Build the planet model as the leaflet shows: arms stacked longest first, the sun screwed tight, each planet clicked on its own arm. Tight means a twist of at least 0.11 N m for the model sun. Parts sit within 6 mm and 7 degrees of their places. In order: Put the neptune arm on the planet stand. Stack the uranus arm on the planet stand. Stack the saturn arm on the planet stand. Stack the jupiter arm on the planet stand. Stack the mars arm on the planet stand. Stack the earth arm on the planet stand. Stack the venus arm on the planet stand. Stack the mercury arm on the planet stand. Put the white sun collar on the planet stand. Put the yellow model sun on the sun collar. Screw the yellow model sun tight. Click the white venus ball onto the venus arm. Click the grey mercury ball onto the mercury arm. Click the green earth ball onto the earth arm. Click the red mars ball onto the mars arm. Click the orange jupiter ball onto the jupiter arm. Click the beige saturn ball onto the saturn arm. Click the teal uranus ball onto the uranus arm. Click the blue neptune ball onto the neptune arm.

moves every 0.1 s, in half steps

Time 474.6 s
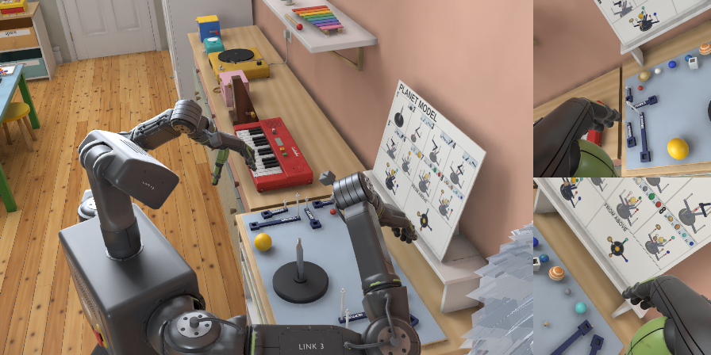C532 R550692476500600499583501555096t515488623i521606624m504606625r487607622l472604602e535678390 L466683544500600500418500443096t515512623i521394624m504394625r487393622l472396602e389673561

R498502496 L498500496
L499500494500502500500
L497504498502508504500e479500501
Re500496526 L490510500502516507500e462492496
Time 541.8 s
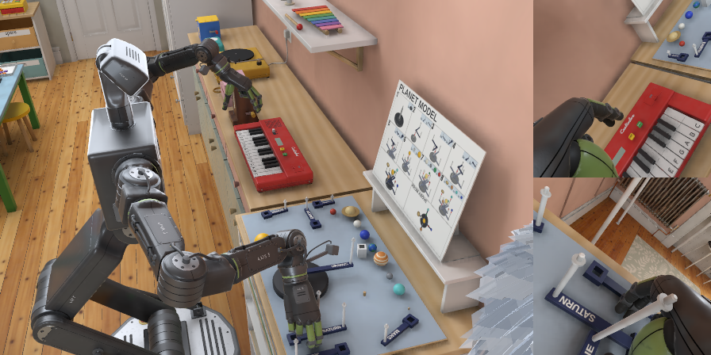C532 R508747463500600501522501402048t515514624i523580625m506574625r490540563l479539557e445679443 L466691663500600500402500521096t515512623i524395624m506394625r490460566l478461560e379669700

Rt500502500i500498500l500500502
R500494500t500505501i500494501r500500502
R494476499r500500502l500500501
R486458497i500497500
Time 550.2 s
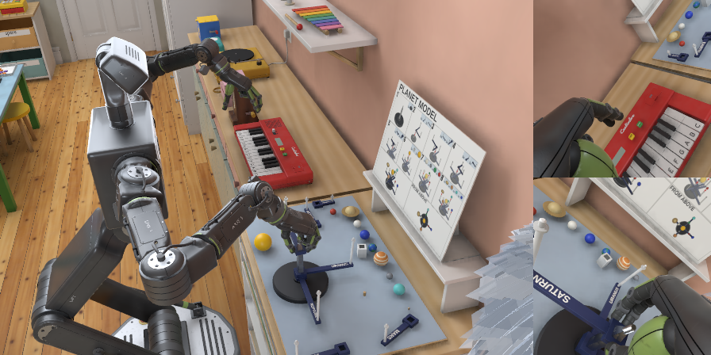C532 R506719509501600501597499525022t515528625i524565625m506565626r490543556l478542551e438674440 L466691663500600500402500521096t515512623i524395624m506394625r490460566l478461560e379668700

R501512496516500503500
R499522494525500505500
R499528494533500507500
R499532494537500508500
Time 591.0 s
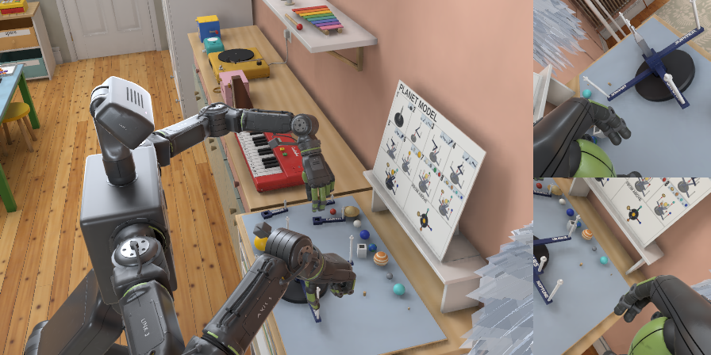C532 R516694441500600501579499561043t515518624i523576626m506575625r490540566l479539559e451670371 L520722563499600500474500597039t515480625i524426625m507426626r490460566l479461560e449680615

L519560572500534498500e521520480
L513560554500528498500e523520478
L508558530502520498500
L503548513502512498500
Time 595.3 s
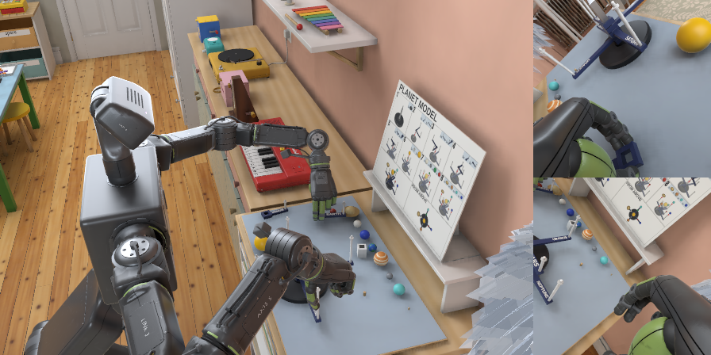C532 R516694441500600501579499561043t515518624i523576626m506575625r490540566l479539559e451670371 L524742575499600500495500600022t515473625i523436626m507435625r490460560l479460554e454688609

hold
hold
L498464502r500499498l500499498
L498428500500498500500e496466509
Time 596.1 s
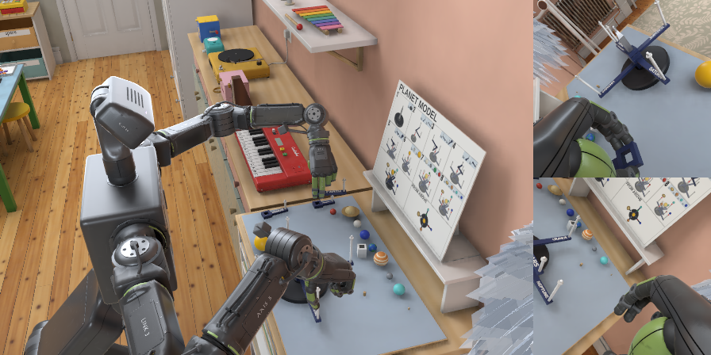C532 R516694441500600501579499561043t515518624i523576626m506575625r490540566l479539559e451670371 L523716570500600500491500600022t515473625i523436626m507435625r490458556l478459551e453676612

L472422410500490500500
L468448391500490502500
L464474380500490502500e516484485
L465490378498490500500e521488480
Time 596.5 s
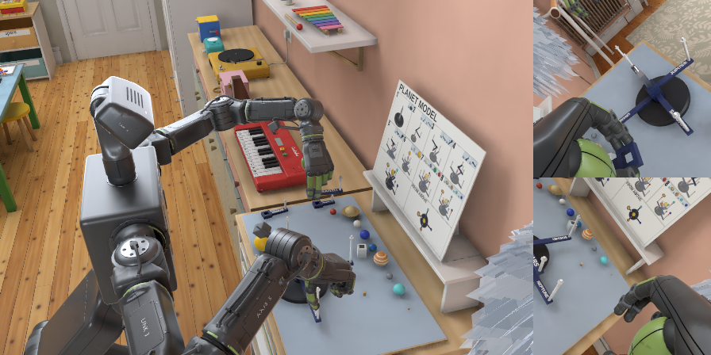C532 R516694441500600501579499561043t515518624i523576626m506575625r490540566l479539559e451670371 L518705552499600501485499599022t515473625i523436626m507435625r490458556l478459551e455671610

L463498378498490500500e526490473
L462500379498490500500e529486467
L467498389498490500500
L471498404500490500500
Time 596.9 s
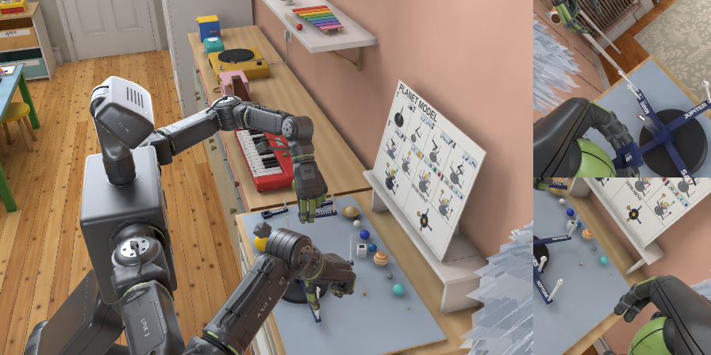C532 R516694441500600501579499561043t515518624i523576626m506575625r490540566l479539559e451670371 L510704522499600500477500597022t515473625i523436626m507435625r490458556l478459551e461668603

L476504423
L482508443498496500500
L487506473
hold
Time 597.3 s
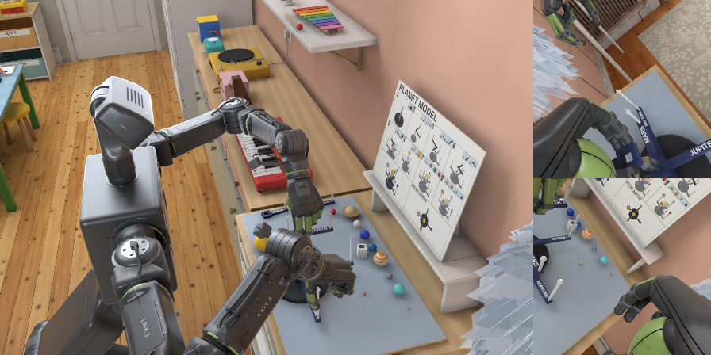C532 R516694441500600501579499561043t515518624i523576626m506575625r490540566l479539559e451670371 L507706509499600500474500596022t515473625i523436626m507435625r490458556l478459551e466667597

L498498502
hold
hold
L500502502
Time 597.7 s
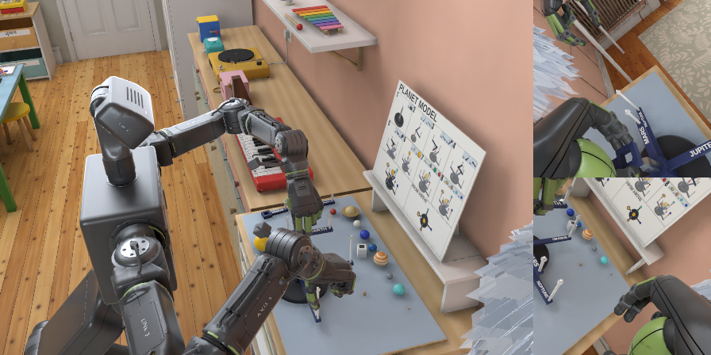C532 R516694441500600501579499561043t515518624i523576626m506575625r490540566l479539559e451670371 L507706509499600500473500596022t515473625i523436626m507435625r490458556l478459551e466667597

L498510502500498500500
L498522502
L498530502
L498532502e500508500
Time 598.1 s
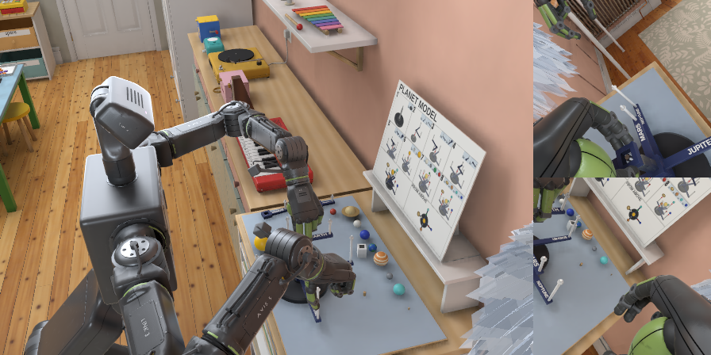C532 R516694441500600501579499561043t515518624i523576626m506575625r490540566l479539559e451670371 L507711509499600500473500596022t515473625i523436626m507435625r490458556l478459551e466670597

L498530502e500506500
L498524502e500514502
L498520502e500516502
L498516502e500510500
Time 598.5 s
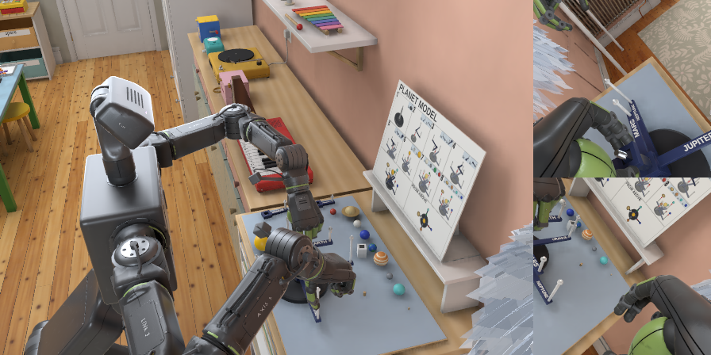C532 R516694441500600501579499561043t515518624i523576626m506575625r490540566l479539559e451670371 L507717509499600500473500596022t515473625i523436626m507435625r490458556l478459551e466672598

L498512502
L498504502
L498500502
hold
Lt504473491i499514495m498513495r499499500
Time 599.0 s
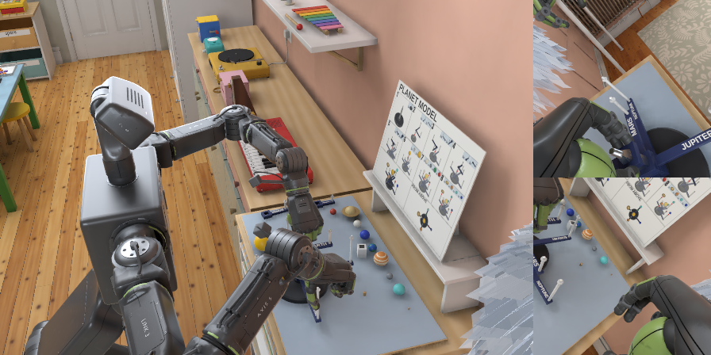C532 R516694441500600501579499561043t515518624i523576626m506575625r490540566l479539559e451670371 L507718509499600500473500596022t515473625i523436626m507435625r490458556l478459551e466673598

hold
L498502502
L498508502500500498500
L498516502
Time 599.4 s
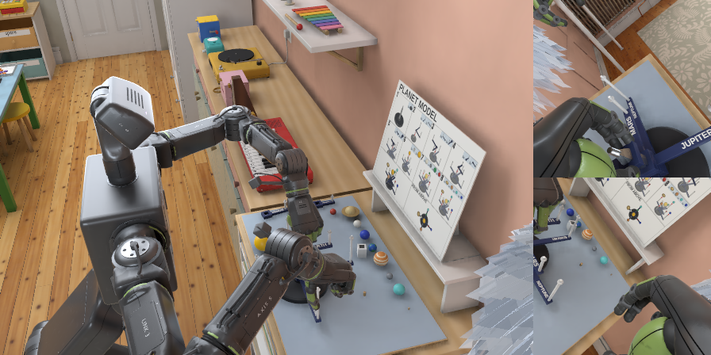C532 R516694441500600501579499561043t515518624i523576626m506575625r490540566l479539559e451670371 L507720509500600500473500596022t515473625i525437626m505436625r490457556l478459551e466673598

L498520502500500498500
L496524501501498496500
L496526501
L498524500
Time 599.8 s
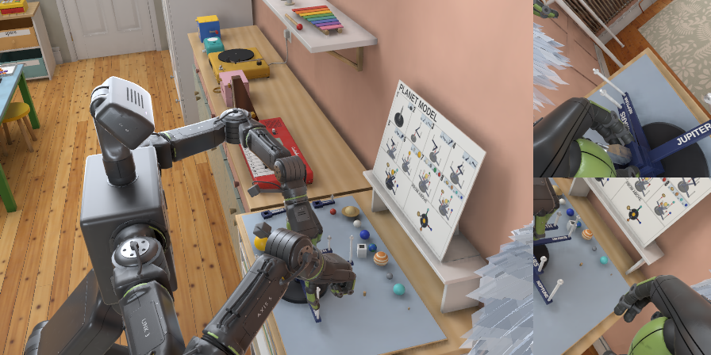C532 R516694441500600501579499561043t515518624i523576626m506575625r490540566l479539559e451670371 L507725509501600501472500596022t515473625i525437626m505436625r490457556l478459551e465676598

L498518500500500498500
L498512502
L498508502
hold
hold
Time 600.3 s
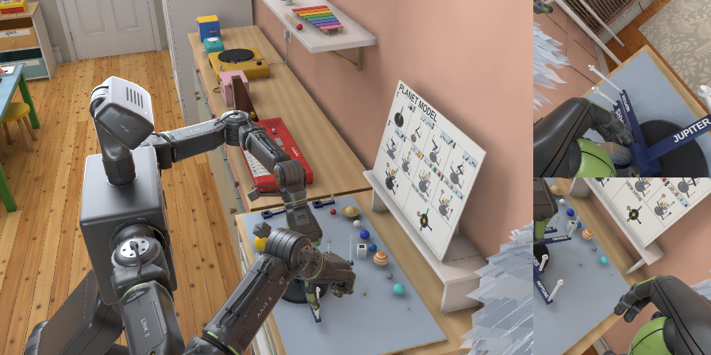C532 R516694441500600501579499561043t515518624i523576626m506575625r490540566l479539559e451670371 L507728509502600501472500596022t515474625i525437625m505436625r490457556l478459551e465677598

Lt501486497i499507498m500506498
Lt499500500i500501500m500501500
Lt500502500i500498500m500498500
Lt500503500i500495500m500495500
Lt500508500i500488500m500489500r500501502l500501501
Lt500508499i500487500m500489500r500502504l501502505
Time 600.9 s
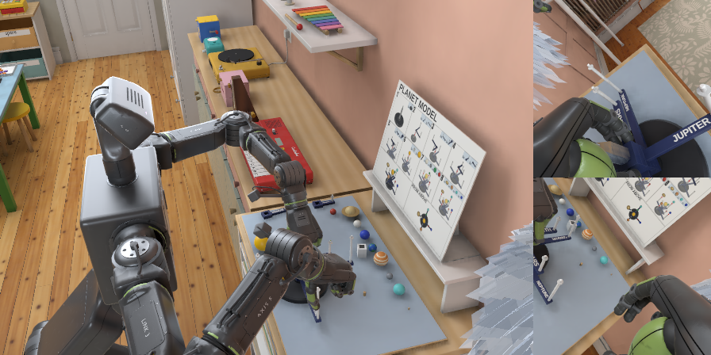C532 R516694441500600501579499561043t515518624i523576626m506575625r490540566l479539559e451670371 L507728509502600501472499596032t515478625i525432625m505431625r490457556l478459551e465678598

Lt500505499i499488499m501493500r500501503l500501504
Lt500501499i499494499m501498500r500501506l501502504
Lt500499500i499500500l501501504
Li500503501r500501505l501500504
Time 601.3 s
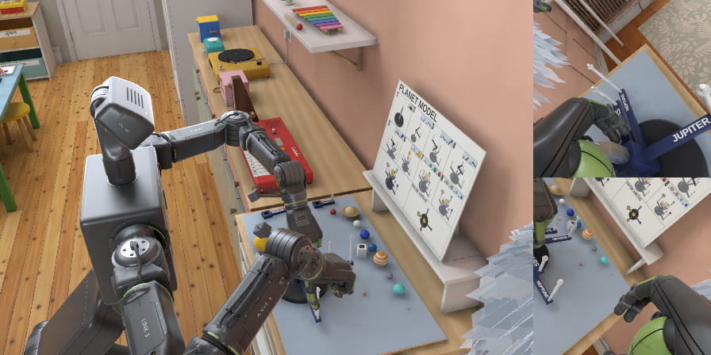C532 R516694441500600501579499561043t515518624i523576626m506575625r490540566l479539559e451670371 L507728509502600501472499596045t515483624i524421625m506424625r490459563l478461556e465678598

hold
Lt500499500i500502500l500500502
L498478502r500500501
L498446502
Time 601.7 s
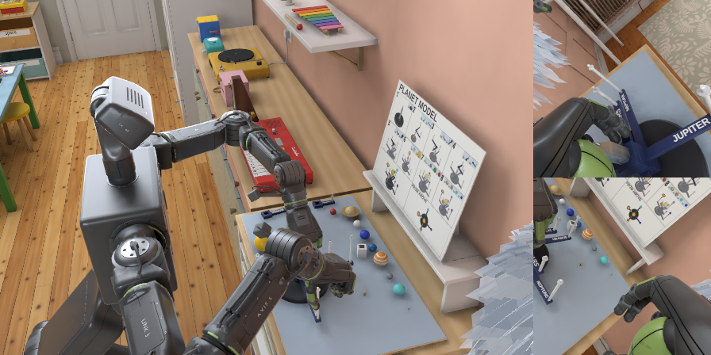C532 R516694441500600501579499561043t515518624i523576626m506575625r490540566l479539559e451670371 L507727509502600501472500596043t515482624i524424625m506424625r490460566l478461559e465677598

Re500500500 L498412502e502450498
L497388503e500438498
L490396528500498500500e484448519
L478432573500496502500e459472550
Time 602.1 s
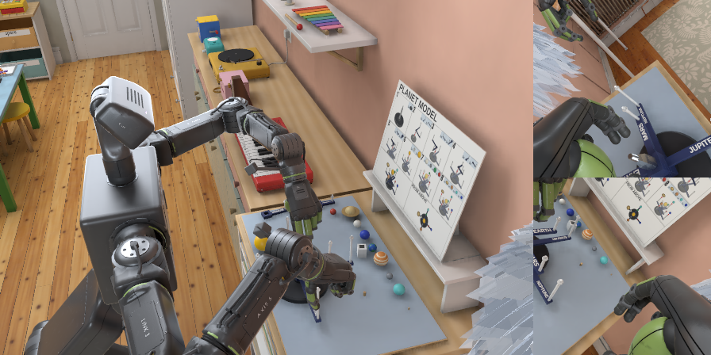C532 R516694440500600501579499561043t515518624i523576626m506575625r490540566l479539559e451670371 L506706511502600501471500596043t515482624i524424625m506424625r490460566l478461560e464666600

L471464608500496502500
L465484623
L463498627500498502500
L463500627500496502500e405516572
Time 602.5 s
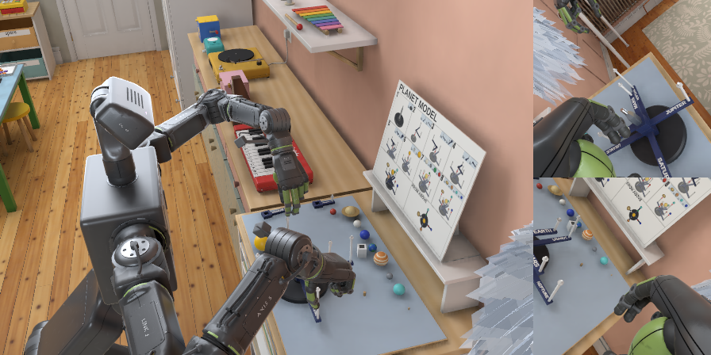C532 R516694441500600501579499561043t515518624i523576626m506575625r490540566l479539559e451670371 L499702536502600500469500595043t515482624i524424625m506424625r490460566l478461560e447667616

L465500625500496502500e403512561
L465500627500496502500e401508550
L465502627
L465498625502496502500
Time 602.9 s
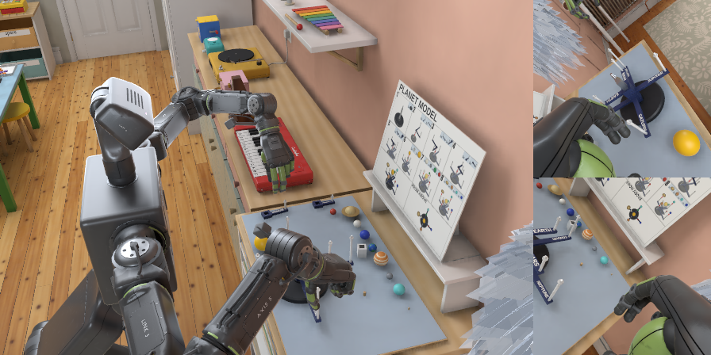C532 R516694441500600501579499561043t515518624i523576626m506575625r490540566l479539559e451671371 L491702563501600500466501594043t515482624i524424625m506424625r490460566l478461560e425670628

L466510620
L469532608500496502500
L477564577
L491598535e471516504
